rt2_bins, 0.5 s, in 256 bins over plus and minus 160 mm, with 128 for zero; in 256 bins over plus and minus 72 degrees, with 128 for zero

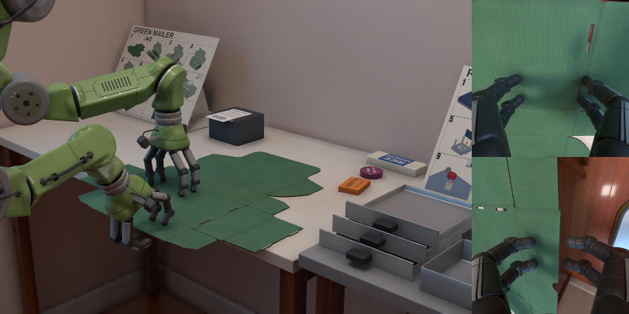R 371 -130 775, 53 1 -85, -85 -3 -53, 37, tips 18 -27 130, 18 26 131, -18 26 131, -18 -26 131. L 542 8 797, 1 -1 -100, -3 100 -1, 88, tips 19 53 146, 18 -51 146, -18 -51 146, -18 53 146. Base. Camera -405 -1137 1373, 67 66 -33, 70 -71 -1

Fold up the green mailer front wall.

0 145 129 150 127 141 127 179 128 128 128 128 128 128 128 128 128 128 128 128 128 128 128 128 128 128 78 127 127 128 128 128 129 128 127 128 128 127 129 128 128 128
